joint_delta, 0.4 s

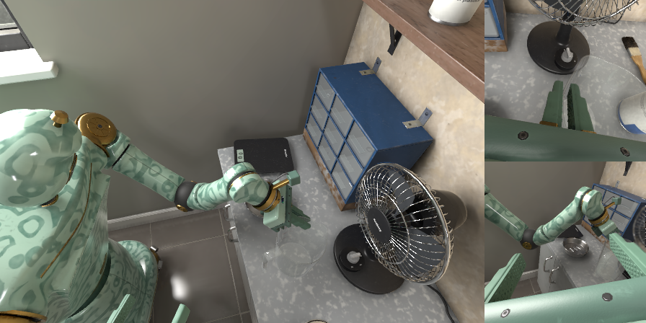R joints 53 35 22 143 -100 98 -58, 437 -174 967, 28 94 -17, 89 -20 41, 110. L joints 72 -11 -19 98 137 117 -22, 740 51 828, 76 -14 -64, -12 -99 8, 8. Torso joints 63. Camera 586 -260 1474, -1 62 -79, 100 1 0

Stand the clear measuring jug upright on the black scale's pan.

R501500499501500500501500 L500520500523489530496492
